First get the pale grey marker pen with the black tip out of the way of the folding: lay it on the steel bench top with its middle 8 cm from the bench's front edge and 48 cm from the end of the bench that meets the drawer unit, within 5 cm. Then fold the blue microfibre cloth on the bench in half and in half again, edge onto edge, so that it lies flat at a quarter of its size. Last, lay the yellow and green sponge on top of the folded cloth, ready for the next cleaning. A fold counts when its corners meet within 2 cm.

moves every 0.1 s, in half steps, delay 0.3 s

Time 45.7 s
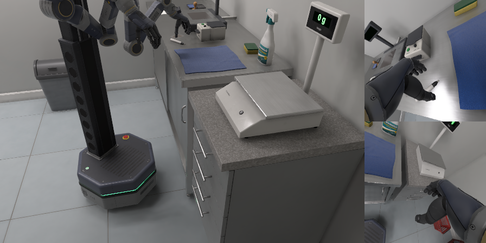C536 R464615549500600500595500469067t515506624i521587626m504590625r488590622l473592608e408620594 L502647671499600500417500444070t515496625i521412625m504411625r488412622l472407608e432649629

R532518521501462498500t500504500m500498500r500494500l500496499e511498493 L554494440500536500500t500488500i500505500m500505500r500505500l500509499
R532520521502462500500t500501500i500497500m500497500r500496500l500497500e516498490 L554494440500536500500t500501500i500501500m500501500r500503500l500504499
R530518522500462500500t500503500m500496500e516498490 L554492440500534498500t500495499i500505499m500502499l500502500
R530518522500462498500m500498500r500498500e516498490 L554492440500534498500t500497500i500502500m500502500
R530518522501462498500t501512498i500493499m500497499l500499500 L552492441500536500500t500495500i500501500
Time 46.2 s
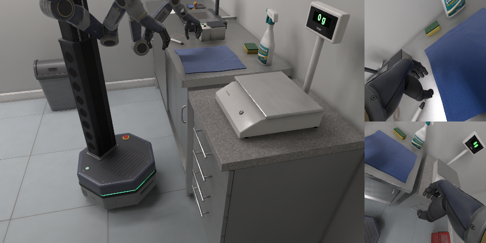C536 R474620556500600500600500505043t515518624i521576626m504577625r488576622l472578609e410620593 L517646655499600501403500475042t515483624i521426626m504426625r488425622l473424609e441649629

R530518522500462500500t500503500i500497500m500499500 L552494441500536500500t500497500i500501500
R530518522500462500500t500499500i500501500 L554494440500534498500t501489498i500505499m500503499
R530518522501462498500 L554492440500534498500t500499500i500499500m499500500
R530518522501462498500 L554492440500536500500m500499500
R530518522500464500500 L552492441500534500500
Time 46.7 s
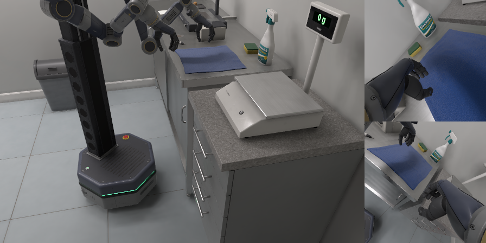C536 R483625562499600500591501541031t516525624i521569625m504573625r488573622l472575609e415620589 L533645639500600501400500508036t515480624i521429625m504428625r488427622l473425609e454646627

R530518522500464500500e526486488 L552492441498534499500
R530518522500462500500e528484487 L554492440498536499500
R530516522500462498500e529484483 L554494440500536498500
R532516521501462498500 L554494440500534498500
R532518521502462500500 L552492441500534498500
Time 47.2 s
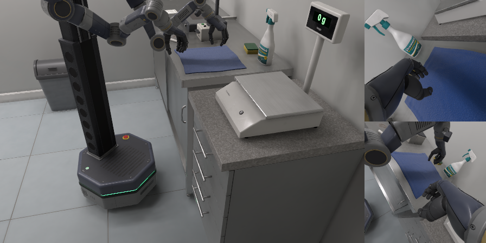C536 R492631568499600500571500570036t515521624i521572625m504573625r488573622l472575609e421618585 L549643623499600500408499540036t515479624i521428625m504428625r488427622l473425609e467641625

R530518522500462500500 L552492441500534498500
R530518522500462498500 L554492440500534500500
R530518524501464498500 L552492441500534500500
R528522522502464500500 L551498445500534498500
R525526519500466498500 L545510448500532498500
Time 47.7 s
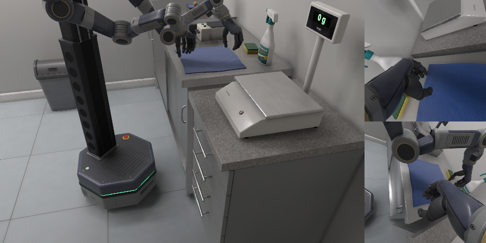C536 R501636575499600500541501591036t515521624i521572625m504573625r488573622l472575609e430614580 L564642607500600500427499568036t515479624i521428625m504428625r488427622l473425609e481632623

R517538512500476498500 L531526464498520499500
R506552507 L511540485498508499500
R499544502 L500536498
R496518501 L496516501
R496502499
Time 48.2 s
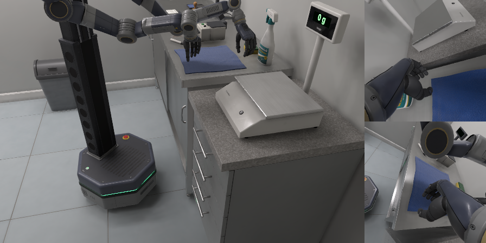C536 R508645580500600500514500599036t515521624i521573625m504573625r488573622l472575609e437609573 L577646594499600500447500585036t515479624i521428625m504428625r488427622l473425609e493618621

hold
hold
R498512499e502496500 L496512499
R498532499e499504496 L496534501
R496544501e498510492 L496544501
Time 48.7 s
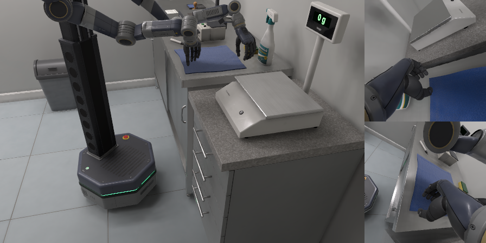C536 R508649580500600500514500599036t515521624i521573625m504573625r488573622l472575609e436611572 L577649594500600500447500585036t515479624i521428625m504428625r488427622l473425609e492620621

R498542499 L496542501
R498534499 L496532499
R496524499 L496522499
R496512499 L498512499
hold
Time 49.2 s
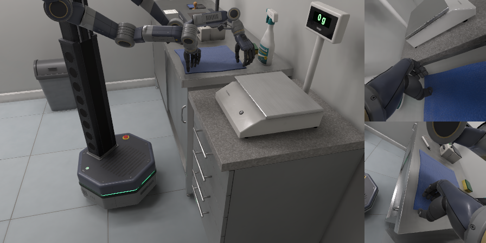C536 R508659580500600500514500599036t515521624i521572625m504573625r488573622l472575609e435613571 L577659594500600500447500585036t515479624i521428625m504428625r488427622l473425609e491622621

hold
hold
R499500502t500504500i500495500m500495500r500495500l500495500 L497502503t500495500i500504500m500504500r500505500l500504500
R499500504 L495500505
R499500506t500504500i500495500m500495500r500495500l500495500 L493500506i500505500m500504500r500505500l500504500
R497500507t500504500i500495500m500495500r500495500l500495500 L493500506t500496500i500505500m500504500r500505500l500504500
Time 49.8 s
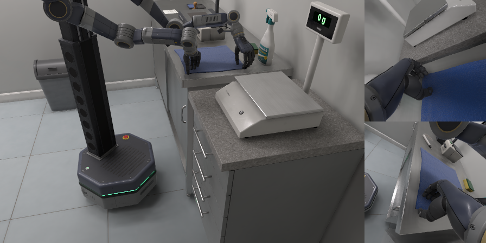C536 R508661580500600500514500599036t515521624i521572625m504572625r488573622l472575609e434614570 L577661594500600500447500585036t515479624i521428625m504428625r488427622l473425609e490622622

R497500507i500495500m500495500r500495500l500495500 L493500506m500504500r500505500l500505500
R497500505t500504500i500495500m500495500r500495500l500495500 L493500506t500497500i500505500m500504500r500505500l500505500
R497500505t500504500i500495500m500495500r500495500l500495500 L493500504t500497500i500505500m500504500r500505500l500505500
R497500505t500504500i500495500m500495500r500495500l500495500 L493500504t500497500i500505500m500504500r500505500l500506500
R497500507t500504500i500495500m500495500r500495500l500495500 L491500506t500497500i500505500m500504500r500505500l500506500
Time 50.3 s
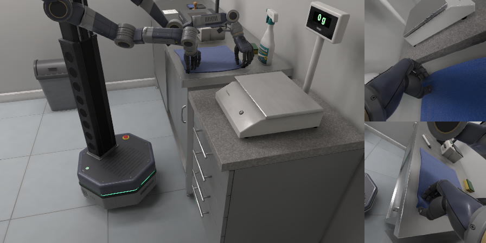C536 R509661581500600500514500599023t515527624i521565625m504565625r488565622l472567609e434614571 L576661596500600500447500585023t515473624i521435625m504434625r488435622l472431610e489623622

R497500507t500504500i500495500m500495500r500494500l500495500 L493500506t500497500i500505500m500504500r500505500l500506500
R499500506t500504500i500495500m500495500r500494500l500495500 L493500506t500497500i500505500m500504500r500505500l500506500
R499500504t500504500i500495500m500495500r500494500l501495500 L493500506t500497501i500505500m500504501r500505500l500506500
R497500505t500505500i500495500m500495500r500494500l501495500 L493500506t500497501i500506500m500504501r500505500l500506500
R497500505t500506500i500495500m500495500r500494500l500495500 L493502506t500496500i500506499m500504500r500505500l500506500
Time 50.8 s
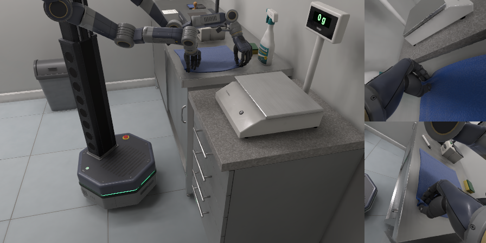C536 R509661583500600500514500599009t515532624i521557625m504557625r488557622l472559609e434614571 L575661597500600500447500585012t515468624i521442625m504440625r488442622l472440610e489624623

Rt500507500i500494499m500495500l500495500 L495502503t500494500i500507499m500505500r500505500l501505500
R499502502t500503499i500494498m500494499l500496500 Lt500493499i500507498m500505499r500505500
Rt501514496i499492497m500496498 Lt500492499i500504499m500505500
R496498501t502523492i499488495m501494497 L497500503t500497499i499502499m500506499
R495484514t503530489i498485494m501494496 L495486514t500494498i499502499m500504499
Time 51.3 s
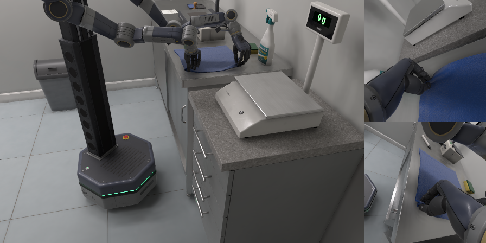C536 R509661584500600500514500599003t515533626i521552626m504552626r487548622l472551609e434613572 L574661598500600500447501585004t515465625i521447626m504446626r488450622l472449610e488625623

R492466529 L492468527t501486496i499508497m500503498
R490454535m500493496 L491456531t502477492i499512495m500504497
R489458531 L490456529t503471489i498514494m500505496
R492474518 L493472516
L497488505
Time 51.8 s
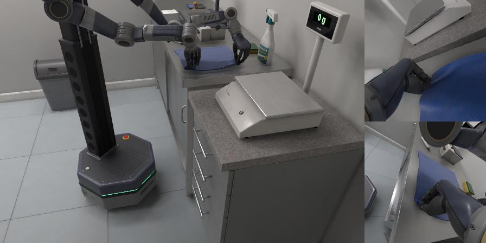C536 R509658587500600500514500599001t514535626i518551626m504551626r488547622l472549609e434613574 L574658601500600500447500585001t514466626i521450625m504450626r488453622l473451610e488625624

Li495511495
hold
hold
hold
Le503500512
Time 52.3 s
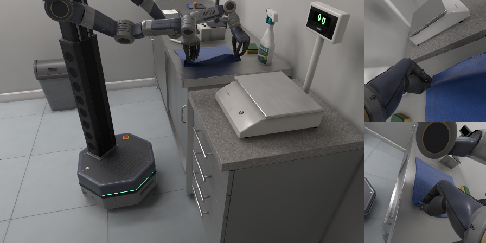C536 R507652592500600500514500599001t513535625i517551625m503551626r488547622l472549609e433611576 L573652605500600500447500585000t515465626i525453624m504450625r488453622l473451610e489624625

R496498499 Le502502528
L498498499e502500536
Le503498538
Le503496538
Le504496536
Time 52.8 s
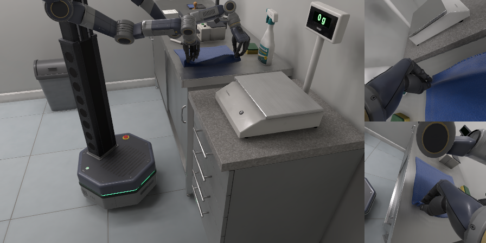C536 R507652592500600500514500599001t513535625i517551625m503551626r488547622l472549609e433612577 L573652605500600500447500585000t515465626i525453625m504450625r488453622l473451610e489625628

Le504494536
R496496501 L496496501e504490536
R495484515 L493484514e503490530
R492470535 L490470529
R487456548 L489458542
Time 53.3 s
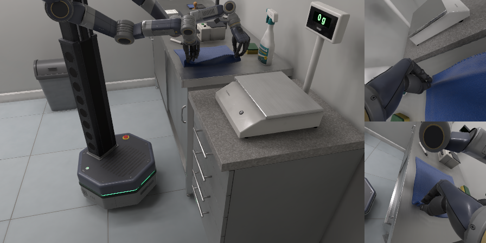C536 R507652592500600500514500599001t513535625i517551625m503551626r488547622l472549609e433612577 L573652605500600500447500585000t515465626i525453625m504450625r488453622l473451610e489624638

R486450555e495476532 L489450550
R487450559 L488448554
R486454561 L486452555e506482534
R484466565 L485464559
R484482572 L486478565
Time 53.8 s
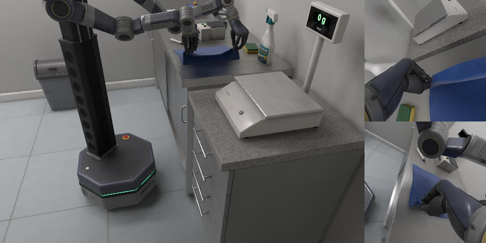C536 R506643601500600500514500599001t513535625i517551625m503551626r488547622l472549609e432608582 L571644614500600500447500585000t515465626i525453625m504450625r488453622l473451610e490622645

R482500574 L485500567
R484514572 L485516567
R486520561 L487520559
R487518550 L488516546
R490510529 L491508525
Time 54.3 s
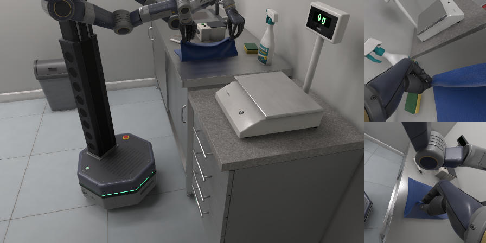C536 R502637620500600500514500599001t513535625i517551625m503551626r488547622l472549609e428604589 L568637631500600500447500585000t515465626i525453625m504450625r488453622l473451610e489620654

L496502507
hold
L498498499502500500500
hold
hold
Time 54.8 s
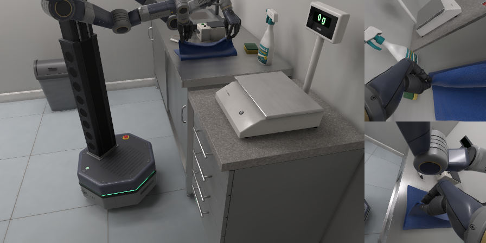C536 R500640631500600500514500599001t513535625i517551625m503551626r488547622l472549609e426604592 L566641641500600500447500585000t515465626i525453625m504450625r488453622l473451610e486621657

hold
R496498499
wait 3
R492516516 L493516516
R489536533 L489534533
R487546542 L487544542
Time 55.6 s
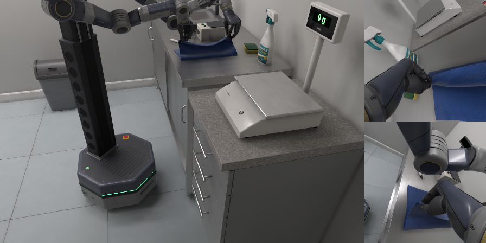C536 R500640631500600500514500599001t513535625i517551625m503551626r488547622l472549609e426605592 L566641641500600500447500585000t515465626i525453625m504450625r488453622l473451610e486621657

R487544542 L489544540
R490540535 L489540533
R492534527 L491534525
R492530520 L492530520
R492528518 L494528518
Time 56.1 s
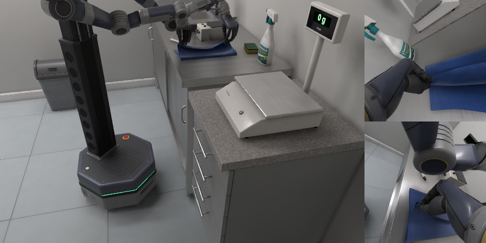C536 R498650639500600500514500599001t513535625i517551625m503551626r488547622l472549609e424606592 L564650649500600500447500585000t515465626i525453625m504450625r488453622l473451610e483624659

R494518512 L494516512
hold
L496498499
hold
R496498499t504527490 Lm501505498r500499500
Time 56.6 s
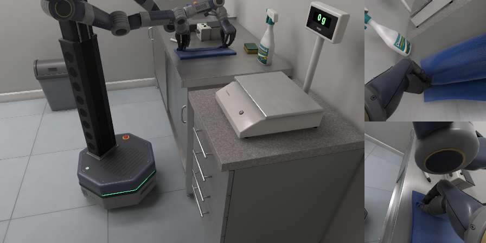C536 R497658645500600500514500599001t513535625i517551625m503551626r488547622l472549609e424607592 L563658654500600500447500585000t515465626i525453625m504450625r488453622l473451610e481625660

Rt503518493i503493497m501500498r499506500l499506501 Lt502482493i496504498m500498499r499493501l498495500
Rt502501498i503507500m501511500r499516501l498513501 Lt501500498i497490501m500488500r499479503l498484501
Rt502488499i502520500m501516500r500523500l499523500 L498496499t501513499i498478501m500484500r499479500l500480500
Rt501486499i502521499m500519500r500519500l501519499 Lt502517500i500479500m500481501r501486499l500484500
Rt501486500i501517499r501510499 Lt501516500i498483499m500487501r501493498l500489499
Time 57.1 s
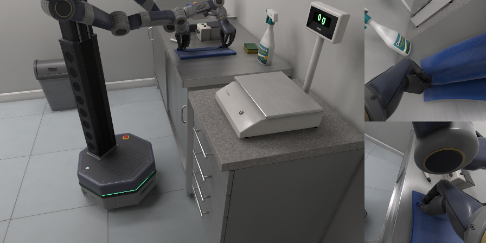C536 R497658645500600500514500599001t513534625i518551625m504551626r487548622l472550609e424607592 L563658654500600500447500585000t514464625i524452625m504449625r488452622l472450610e480626660

Rt500494500i501507500r501504499l501505499 Lt500506500i498493499m500494500r501494499l501493499
Rt500499500m500502500
hold
R496496499i500499500r500501500 Li500501500
hold
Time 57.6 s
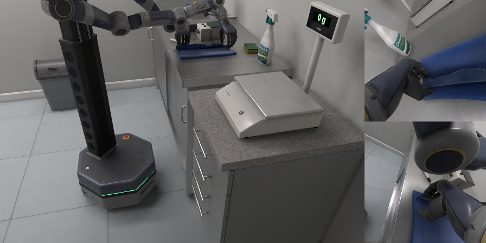C536 R497658645500600500514500599037t515521624i521573625m504572625r488572622l472573609e424607592 L563658654500600500447500585037t515479624i521427625m504427625r488430622l471427610e480626660

R496496501 L497496503
R495498505 L495496505
R494498510 L496496509
R494496512 L494496512
R494496512 L493496514e499494515
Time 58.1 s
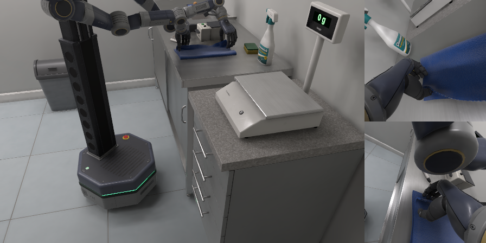C536 R496657645500600500514500599036t515521624i521572625m504573625r488573621l472575609e424607592 L563658655500600500447500585036t515479624i521428625m504428625r488427622l473425609e480625660

R494496512 L494496512e498492517
R494496508 L496498507
hold
hold
hold
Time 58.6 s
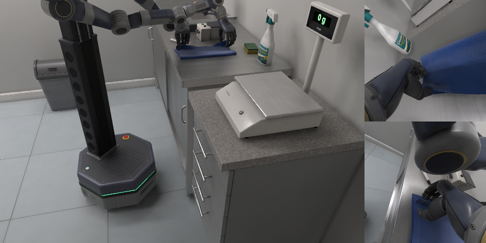C536 R496657649500600500514500599036t515521624i521572625m504573625r488573621l472575609e425605592 L562657658500600500447500585036t515479624i521428625m504428625r488427622l473425609e480625663

hold
hold
R496472501 L496470501
R496446499e499478515 L492444502e504482524
R498436490502506501500 L475432500498492500500e489494525
R499444480503516503500 L454440496494484501500
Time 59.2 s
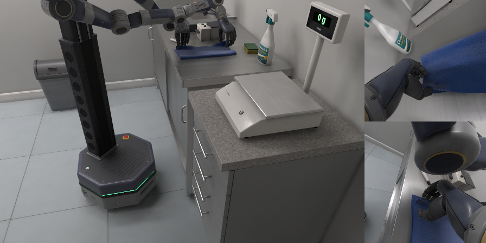C536 R496656649500600500514500599036t515521624i521572625m504573625r488573621l472575609e424605593 L562657658500600500447500585036t515479624i521428625m504428625r488427622l473425609e480625663

R500464473505526505500 L432462491492476500500
R502484467507532504500 L413486489490470500500
R502496463508534506500 L405498487488466501500
R503498462506534507500 L405500487488466503500
R503500462506534507500 L405500487490466502500
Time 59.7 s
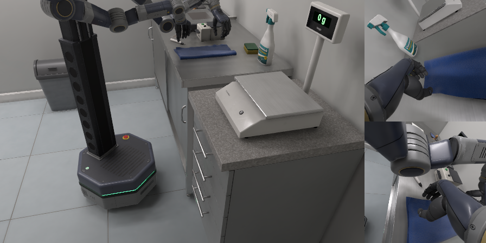C536 R496643645498600504528497596036t515521624i521572625m504573625r488573621l472575609e421604596 L551643657500600496436503576036t515479624i521428625m504428625r488427622l473425609e474628666

R505500460508536506500 L405500487490466502500
R503500460508534506500 L405500487488466503500
R503498460507534504500 L405500487488466503500
R503498462507534504500e481510507 L407500487490466500500
R503500462506534507500 L405502487490466502500
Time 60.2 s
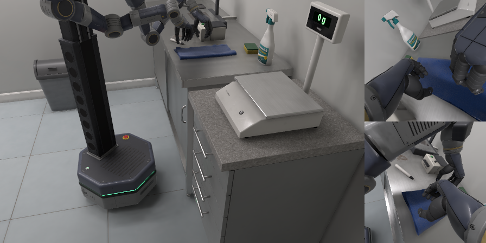C536 R498643635494599512558494581036t515521624i521572625m504573625r488573621l472575609e415611597 L526643653503599486414509551036t515479624i521428625m504428625r488427622l473425609e453643654

R503500462506534507500 L405502487488466503500
R502504465505534505500 L411504488490470502500
R502520475505522503500 L439520492494480501500
R501532487502510501500 L468534495496490501500
R499524496 L489526498
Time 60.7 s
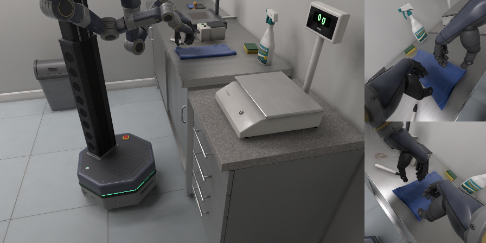C536 R500643625494598521582493557036t515521624i521572625m504573625r488573621l472575609e410615597 L501643649508597478403513519036t515479624i521428625m504428625r488427622l473425609e433649632

L496510501
hold
R496498499
hold
hold
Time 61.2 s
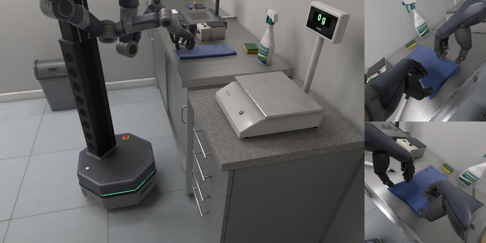C536 R501648622494597523586494551036t515521624i521572625m504573625r488573621l472575609e408618596 L495649648509597476402513512036t515479624i521428625m504428625r488427622l473425609e425648619

R505520503500502500500 L500520502
R510542508500504500500 L501542506500502500500
R510548506500504500500 L501546504500504500500
R505542503e497506495 L499538502
R500530500 L499528502
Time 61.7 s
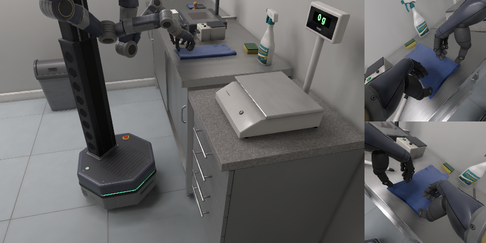C536 R501651623494597522586494550036t515521624i521572625m504573625r488573621l472575609e408618596 L495652648509597476402512512036t515479624i521428625m504428625r488427622l473425609e424648619

R496518499 L498520500
R498510499
Rm500499500 L496502499
Lr499500500
hold
